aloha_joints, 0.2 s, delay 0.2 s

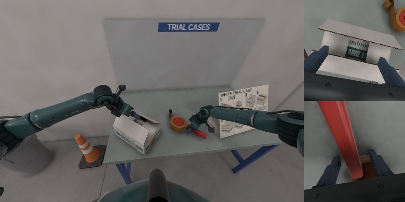R joints 77 37 -112 67 98 -45 -23, 563 -244 19, 16 19 -97, -77 63 0, 60. L joints 64 47 -68 114 -121 74 33, 504 142 214, 44 -24 -87, -49 -87 0, 104. Torso joints 448. Base. Camera 115 4 608, 79 3 -62, 4 -100 0
[1.120, 0.827, -1.183, 1.982, -2.114, 1.287, 0.580, 0.94, 1.339, 0.643, -1.949, 1.161, 1.714, -0.791, -0.408, 0.55, 0.448, 0.000, 0.000, 0.000]

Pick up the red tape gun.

[1.120, 0.827, -1.183, 1.982, -2.114, 1.287, 0.580, 0.94, 1.340, 0.643, -1.950, 1.163, 1.712, -0.789, -0.398, 0.15, 0.448, 0.000, 0.000, 0.000]
